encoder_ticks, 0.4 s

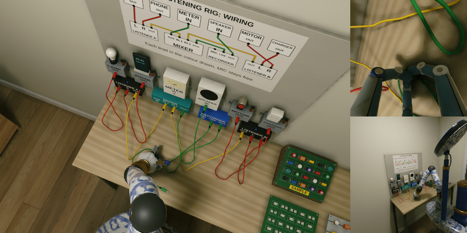R joints 14 24 39 140 64 -30 133, 477 101 10, 57 -3 -82, -82 7 -57, 1, tips 0 -2 125, 11 1 134, -11 2 134. Torso joints 461. Base. Camera 199 -93 1282, 35 13 -93, 38 -92 1
2206,2324,2494,3639,2781,1702,3564,1,0,-2,125,11,1,134,-11,2,134,461,0,0,2048

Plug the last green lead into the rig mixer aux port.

2207,2326,2494,3641,2777,1700,3568,20,0,-21,133,18,9,132,-18,9,133,461,0,0,2048
